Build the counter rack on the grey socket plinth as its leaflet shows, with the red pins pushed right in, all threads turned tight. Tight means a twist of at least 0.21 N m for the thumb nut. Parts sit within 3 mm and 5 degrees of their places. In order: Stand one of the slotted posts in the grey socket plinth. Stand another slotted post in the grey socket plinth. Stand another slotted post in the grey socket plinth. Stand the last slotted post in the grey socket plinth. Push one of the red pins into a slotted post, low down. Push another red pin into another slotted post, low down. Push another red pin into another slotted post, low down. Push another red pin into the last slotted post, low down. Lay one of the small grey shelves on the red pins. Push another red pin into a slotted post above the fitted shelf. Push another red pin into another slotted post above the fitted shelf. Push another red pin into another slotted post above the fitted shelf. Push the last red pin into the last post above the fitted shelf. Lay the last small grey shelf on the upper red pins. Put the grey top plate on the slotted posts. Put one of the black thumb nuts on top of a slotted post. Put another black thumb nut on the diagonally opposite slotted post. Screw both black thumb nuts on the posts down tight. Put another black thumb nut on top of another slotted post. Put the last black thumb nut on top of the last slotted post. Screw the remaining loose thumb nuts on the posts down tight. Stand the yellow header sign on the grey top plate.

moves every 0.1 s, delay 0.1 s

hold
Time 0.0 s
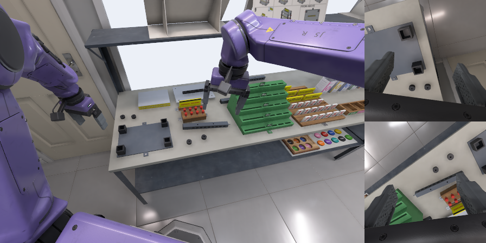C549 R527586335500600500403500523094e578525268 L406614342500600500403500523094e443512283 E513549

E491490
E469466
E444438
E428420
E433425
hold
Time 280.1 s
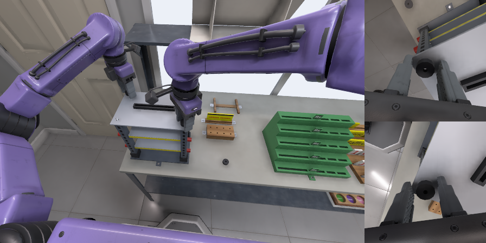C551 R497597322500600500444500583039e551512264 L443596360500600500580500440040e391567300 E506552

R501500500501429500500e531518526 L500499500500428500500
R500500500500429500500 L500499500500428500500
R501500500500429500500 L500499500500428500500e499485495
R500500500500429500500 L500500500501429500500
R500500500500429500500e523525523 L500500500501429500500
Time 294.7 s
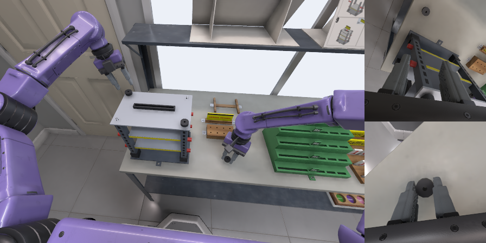C551 R546656317486597480418500557027e590540284 L435600376526596493592477531047e394563302 E506552

L501525510493476498500
L501526509493476498500
L501528509493476497500
L502529508493477497500
L502531508492477497500
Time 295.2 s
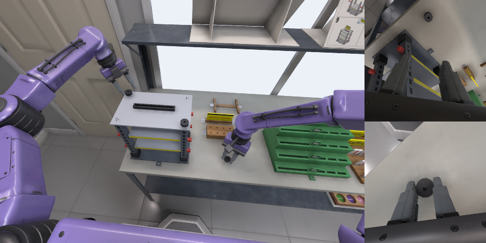C551 R546656317485597480418500557027e590540284 L435610380532595493575479563047e396566303 E506552

L503532508492477498500
L503534507492476498500
L504536507492476498500e503518503
L503537507492476497500e504518503
L504539507492477497500
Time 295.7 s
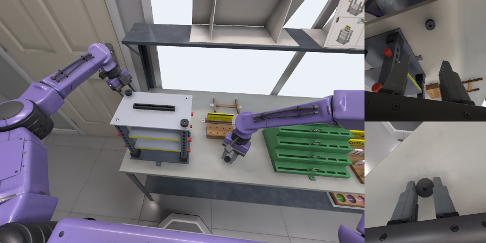C551 R546656317485597480418500557027e590541284 L437624383537593494549486586047e397571304 E506552

L505541507492477497500
L507542507492477498500
L507541507492478498500
L506536507493481498500
L505529505495485498500
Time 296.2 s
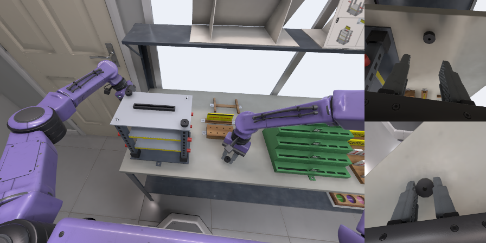C551 R546656317486597480418500557027e590541284 L439641386542591495519496598047e401578306 E506552

L503518503497491499500
hold
hold
hold
L503511500
L505522501
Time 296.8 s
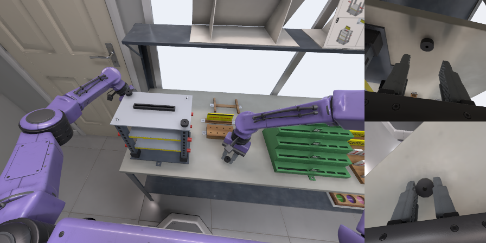C551 R546656317486597480418500557027e590541284 L440647387544590496508500600047e404582308 E506552

L508533500500499500500
L509536501
L508533500
L506526500
L503515500
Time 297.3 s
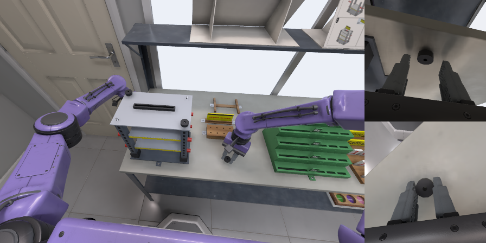C551 R546656317486597480418500557027e590541284 L443659387544590497507500600047e409587309 E506552

hold
hold
L500500500500500500460
L501500500500500500460
L500500500500500500466
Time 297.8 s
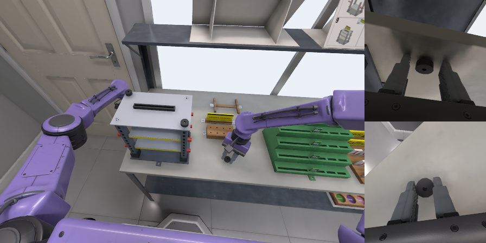C551 R546656317486597480418500557027e590541284 L443663387544590497507500600034e411589309 E506552

hold
L500498499
L500491499
L500483500e491494497
L500479500
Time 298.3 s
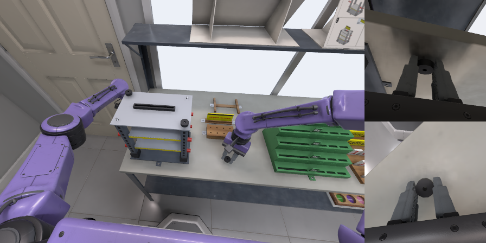C551 R546656316486597480418500557027e590541284 L444662387544590497507500600025e410589309 E506552

L500480499
L500486499
hold
hold
hold
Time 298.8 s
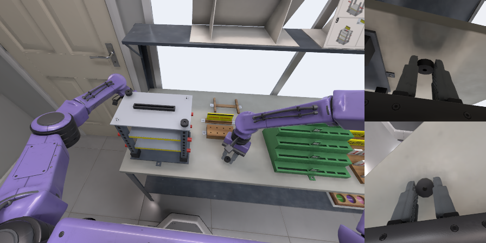C551 R546656317486597480418500557027e590541284 L443655387544590497507500600025e407586308 E506552

R494486506e499496497 L495485495500503500500
R487471513e496490495 L489470488501507501500
R479455520e492485494 L482453481501511501500
R473446523e488482495 L478444475500513501500
R470443524 L477440472500515501500
R470442525 L477439470499516501500
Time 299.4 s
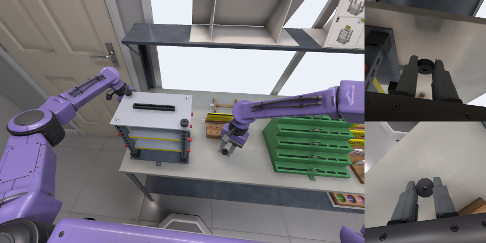C551 R541644322486597480418500557027e588536282 L439643382542590494517499599025e398580305 E506552

R471441525500500501500 L479439467499518501500
R472440525 L481440465499519501500
R472440525e482490499 L483440462499520501500e479480481
R473440524499500501500 L485442459499521501500
R472441525 L489443456499522501500
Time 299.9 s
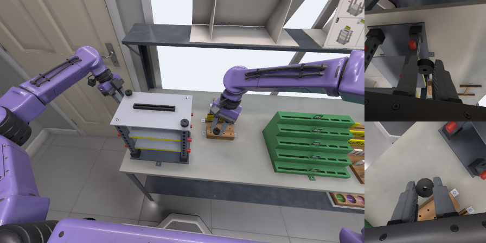C551 R529620332485597480418499557027e579530281 L431619369538591485540499592025e387569297 E506552

R471442526 L494446454499524501500
R466446529 L500450452498525500500
R462452531 L506455451498525500500
R456459533500501500500 L513461451498525499500
R454467533501501499500 L519467451498525499500
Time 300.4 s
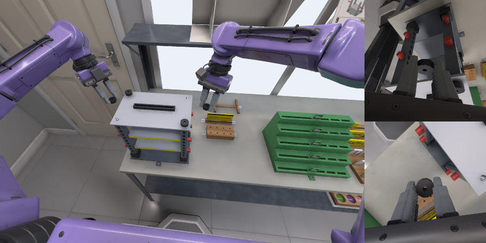C551 R516596344484596479418499557027e567529284 L428597351531591474567499574025e380561289 E506552

R460480527 L525474451497525499500
R469492519501501499500 L528480453497524499500e500493497
R482499510 L526491460497519499500e500497499
L521500471498514499500
L513504483
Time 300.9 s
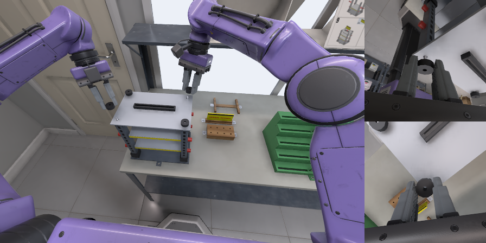C551 R501587353485597479418500558027e549537290 L437586331521591463588500548025e379557285 E506552

L506503492499504500500
hold
hold
hold
R501506500 L500506500
